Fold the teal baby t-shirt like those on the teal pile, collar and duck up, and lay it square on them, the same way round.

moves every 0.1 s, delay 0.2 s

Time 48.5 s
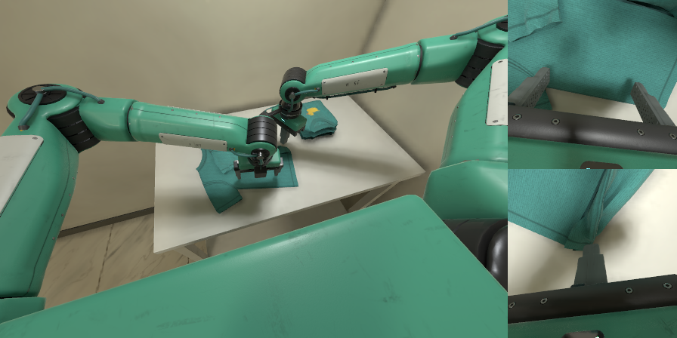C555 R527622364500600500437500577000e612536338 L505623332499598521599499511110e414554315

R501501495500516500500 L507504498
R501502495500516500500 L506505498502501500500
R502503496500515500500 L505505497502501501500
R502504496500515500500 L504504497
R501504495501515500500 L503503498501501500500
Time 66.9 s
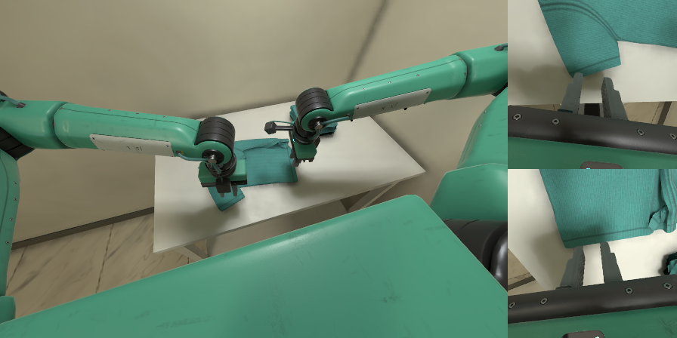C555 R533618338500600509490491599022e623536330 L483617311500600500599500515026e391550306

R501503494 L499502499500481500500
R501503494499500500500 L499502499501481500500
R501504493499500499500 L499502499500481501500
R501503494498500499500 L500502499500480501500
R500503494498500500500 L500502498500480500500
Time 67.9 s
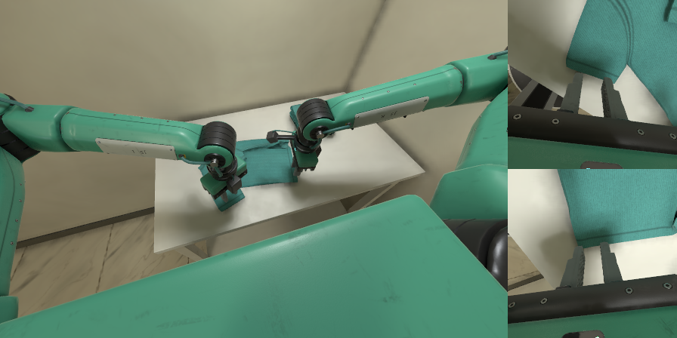C555 R535622333500600504491496599022e624539330 L483620311500600500567500575026e391552306

R500503496499500500500 L500502498501481500500
R500503496499500500500 L500503498500481500497
R499503497 L499503498500481500497
R499503497499500499500 L499503498500481500500
R499502497 L499503498500480500500e500502500
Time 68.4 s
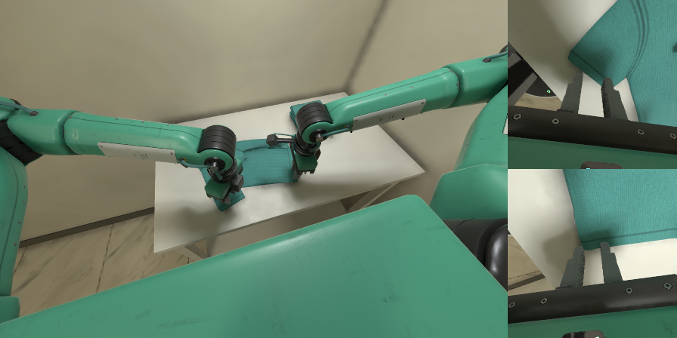C555 R535624331500600502491498600022e623540331 L483622311500600500536500593024e391554306

R499502497 L500503498500480500500
R500502497 L500502498500481500500
L500502498500482500500
L499501499500489500500
R499500499
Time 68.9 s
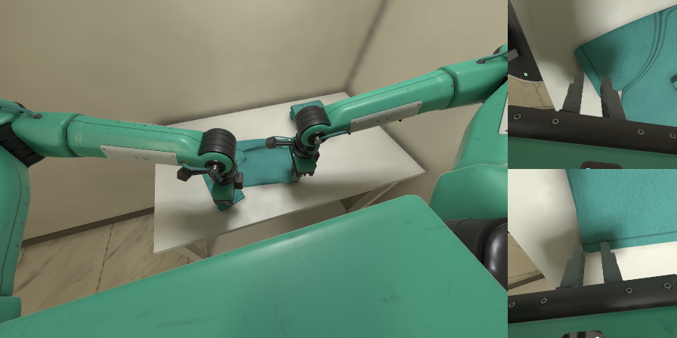C555 R535626330500600500491500600022e623541332 L483624310500600500497500600023e391556306

hold
R499499499499500500500
hold
hold
R500502498 L500502499501500501500
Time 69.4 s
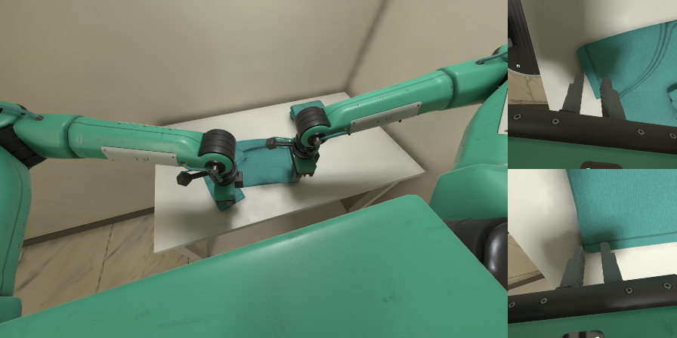C555 R535626330500600500491500600022e622541332 L483624310501600500491500600023e391556306

R500504497501500500500 L500505499
R500506497 L500506499
R499505497 L500506499
R499505498 L500506498
R499505498 L499506498500499500500
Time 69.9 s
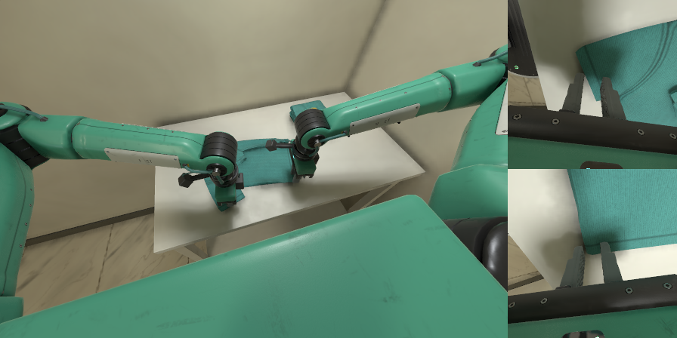C555 R535628330500600500491500600022e622542332 L483626311500600500491500600023e392557306

R499506499 L499505499
R499505499 L499505499
R500503499 L500503499
hold
hold
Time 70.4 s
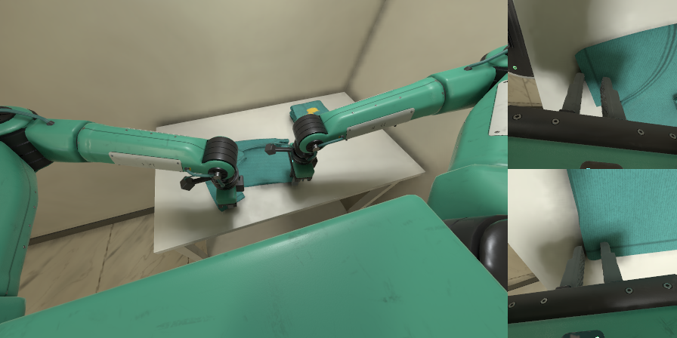C555 R534631329500600500490500600022e621543333 L483629310500600500490500599023e392559306

hold
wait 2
L499500499
R499501499 L499501499
L499502499
R500502499 L500502499
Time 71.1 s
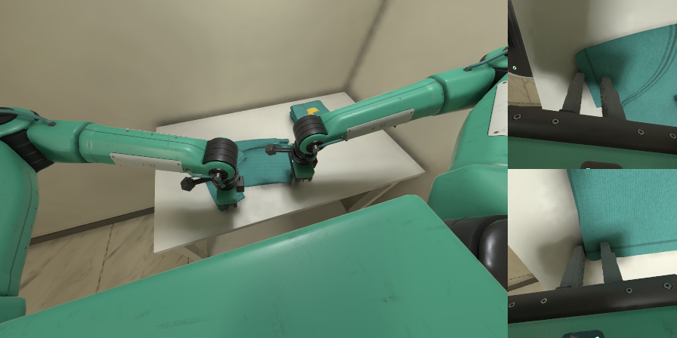C555 R535632329500600500491500600022e621544333 L483630310500600500490500599023e392559306

L500502499
L500502499
L499502499
hold
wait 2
R499502499500500500496 L500502499500500500494
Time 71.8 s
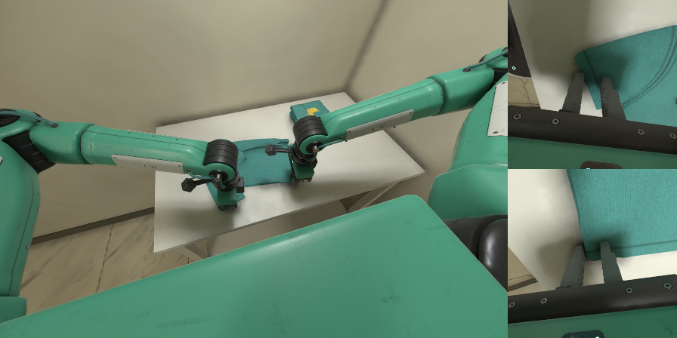C555 R535632330500600501490499600022e621544333 L483631311500600501490499599023e392560307

R499501500 L499502500
R500501500499500500495 L499502501500500500496
R500502501 L499502502
R500502501499500500497 L499502502500500500496
R499502502 L499501502
R499501502500500500497 L499502502500500500497
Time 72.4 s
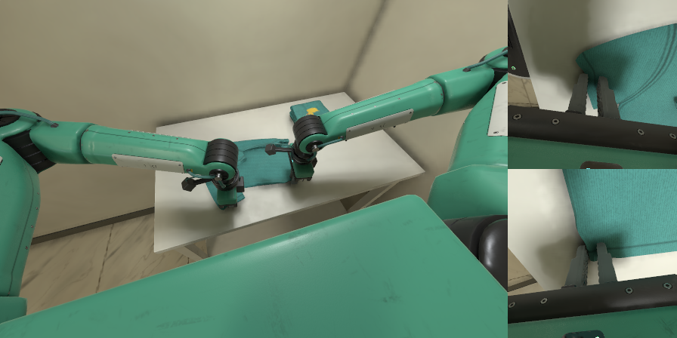C555 R534632330500600500490500600013e622544333 L483631311499600501490499599014e392560307

R500502502 L499502502
R500502502500500500495 L499501502500500500495
R500501502
L499502501
R500502500
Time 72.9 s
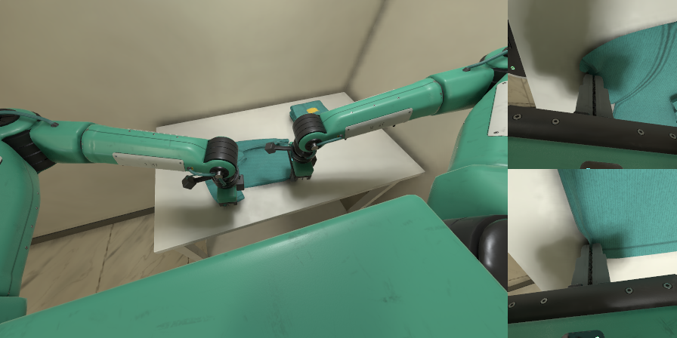C555 R534632332500600500490499600002e622544333 L483631313499600500490500599001e392560307

hold
hold
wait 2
L499500500500501500510
L499500500500501499519
L499499499
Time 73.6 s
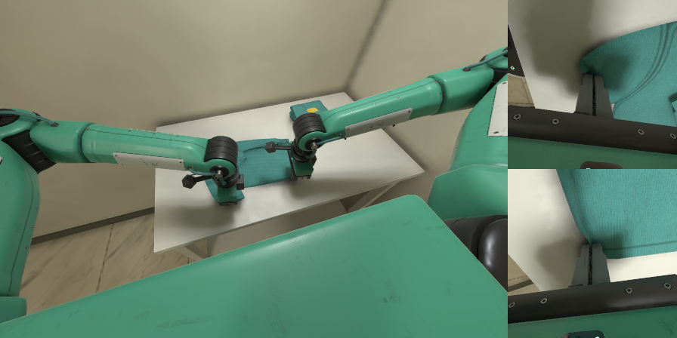C555 R534632332500600500490500600002e622544333 L483631313499600500490500599002e392560307

L500497498500500500504
L500497498500500500500
hold
L499501499
L499502499
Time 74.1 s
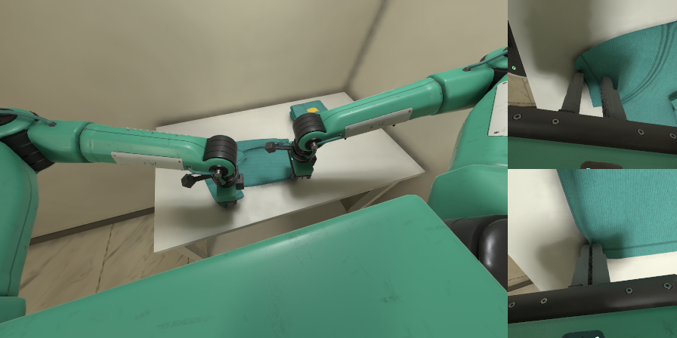C555 R534632332500600500490500600002e622544333 L483630313500600500491500600024e392559306

L500502499
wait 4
L499501499
L499502499
hold
L500502499
hold
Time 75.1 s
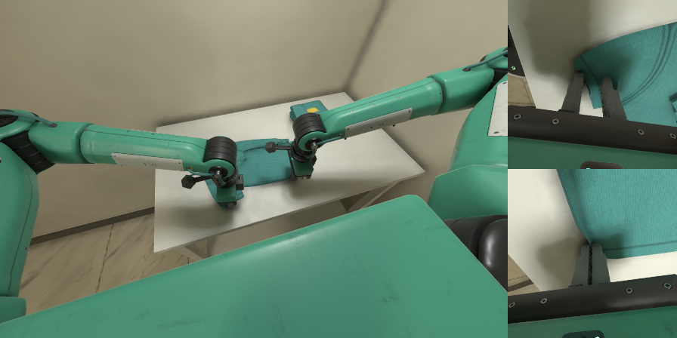C555 R534632332500600500490500600002e622544333 L483631313500600500491500600024e392560306

hold
L499502499500500500495
L499502500
L499503501500500500490
L500502501
L499502501499500500497
L499503502
L499503502500500500497
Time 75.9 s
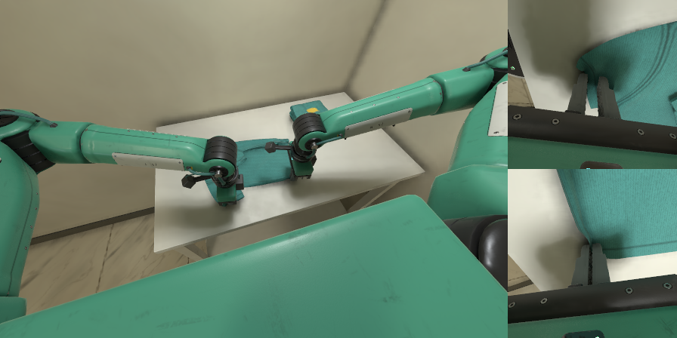C555 R534632332500600500490499600002e622544333 L483631313500600501491499600014e392560307

L499502503
L499502503500500500495
L499503503
L499503502
L499502501
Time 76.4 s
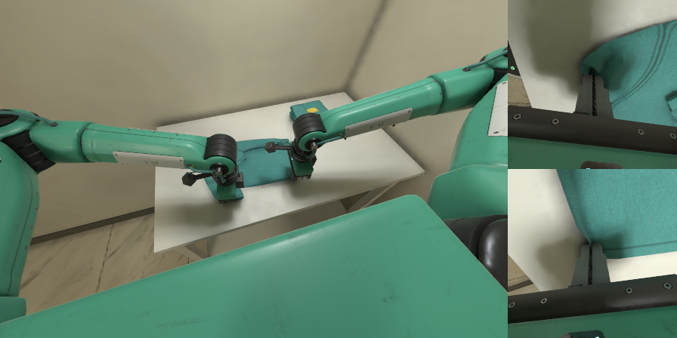C555 R534632332500600500490500600002e622544333 L483631315500600500491500600002e392560307

hold
hold
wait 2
R499500501499500501500 L499499502500500498500
R499499502498500501500 L499495505499500497500
R499498503497500502500 L499491507498500497500
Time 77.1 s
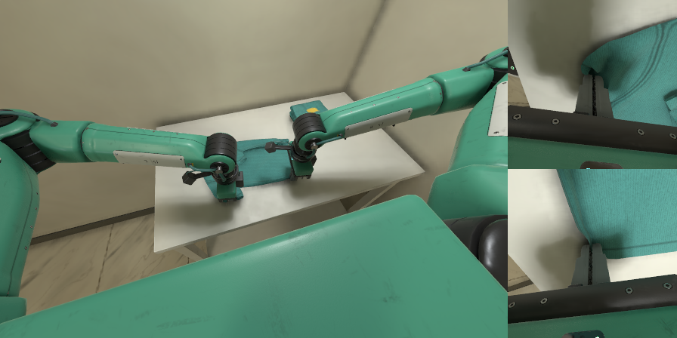C555 R534632332499600500490500600002e622544333 L483631315500600500491500600002e392560307

R499496503497500503500 L499488507498499497500
R499495503497500504500 L499487508498499496500
R499494504496500504500 L499485509497500495500
R499494504495500504500 L498484511497500495500
R499494505495500504500 L498483514496500495500
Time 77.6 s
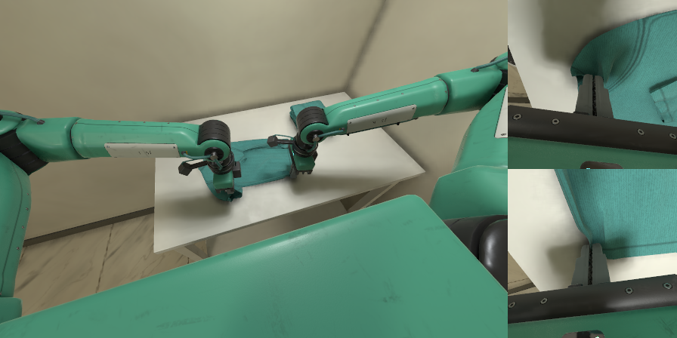C555 R534630334494600495490505599002e624544331 L482626319507600496490505599002e389559304

R499493505495501504500 L498483515495500495500
R499493506494501503500 L498483515495499495500
R499494505493500503500 L498485516494499495500
R499495505493500502500 L498487516494500496500
R499495505493501501500 L498489515494500498500
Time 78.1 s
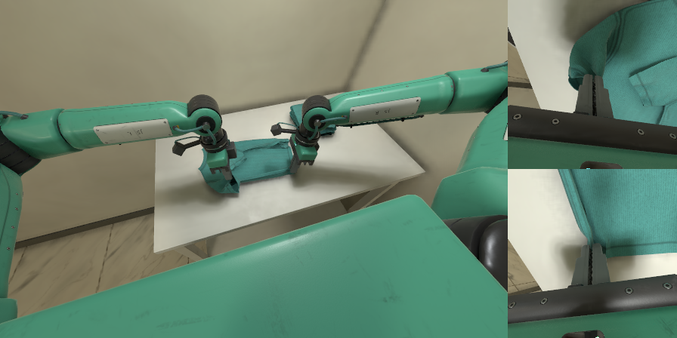C555 R534627337488598484490514598002e627545328 L481617327516598488490514599002e385558303

R499496504493501501500 L498491513494500498500
R499497504494500501500 L499493512494500498500
R499498504494500500500 L499494511494500499500
R499498503495500500500 L499495509495499500500
R499498502496500500500 L498497507496499500500
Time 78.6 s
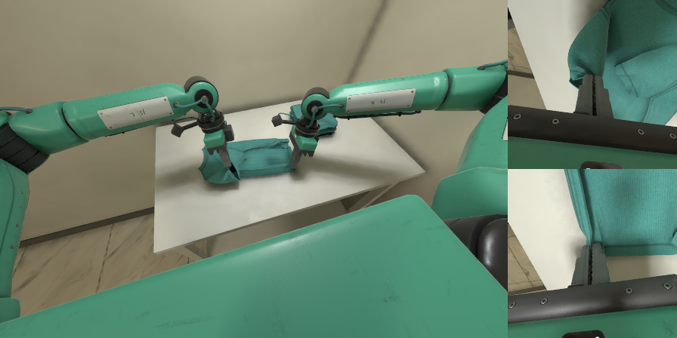C555 R533626340485595473490526596002e627545329 L481612335520595476491526596002e387559303

L499498503
hold
L500499499
R500499499
hold
hold
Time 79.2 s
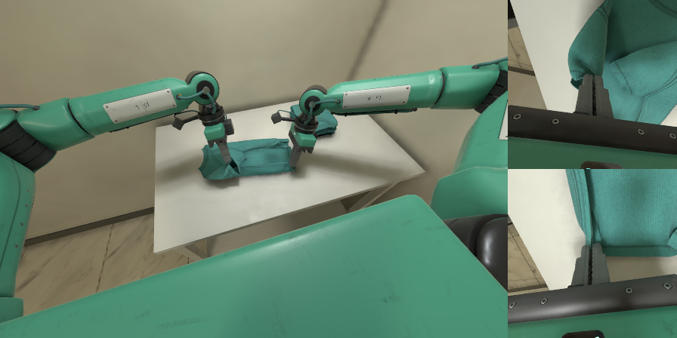C555 R533625341485594468490531595002e626546330 L481611338520594472490530595002e390559305

hold
R499500500498500499500 L499500502498501500500
R499500501496500498500 L498501505495501500500
R499500502495500498500 L498503508494501500500
R500500503494500498500e490498508 L498503509494500500500
R500500503494500498500 L499504510494500500500
